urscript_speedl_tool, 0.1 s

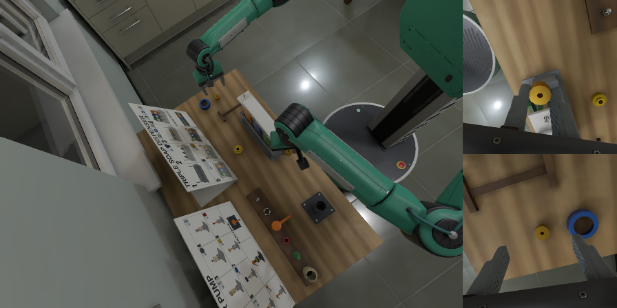R -223 856 595, 2 100 -2, -89 0 -45, 76. L 61 742 249, 0 100 0, -100 0 -6, 24. Camera 958, -16 94 31, 99 17 0

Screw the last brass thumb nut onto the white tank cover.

speedl(in_tool([-0.040, 0.011, 0.106, 0.00, -0.04, 0.02]), a=5) # right
rq_move(79) # right
speedl(in_tool([-0.161, 0.058, -0.052, 0.01, 0.01, 0.03]), a=5) # left
rq_move(255) # left
